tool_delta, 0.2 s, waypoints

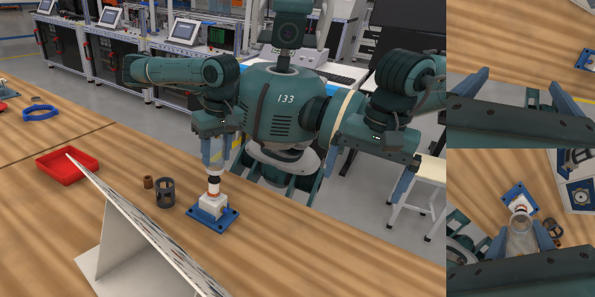R 4 372 571, 0 100 -1, -86 0 -52, 44. L 278 316 423, 0 100 0, -83 0 56, 110. Base. Camera 560, 3 52 85, 100 -6 0

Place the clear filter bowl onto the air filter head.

R501500513500500500490 L500500500 B500500500
